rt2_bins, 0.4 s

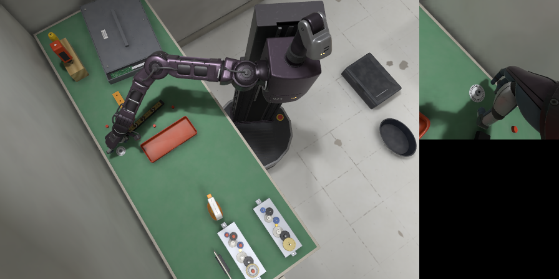R 216 -700 884, 0 0 -100, 58 -81 0, 38, tips 13 5 95, 13 74 96, 5 37 62, -8 34 55, -18 32 50. Base. Camera 558 -317 2234, -25 1 -97, 6 100 0

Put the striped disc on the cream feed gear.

0 137 126 112 128 128 128 195 129 138 124 129 118 124 128 128 128 128 128 128 128 128 128 128 128 128
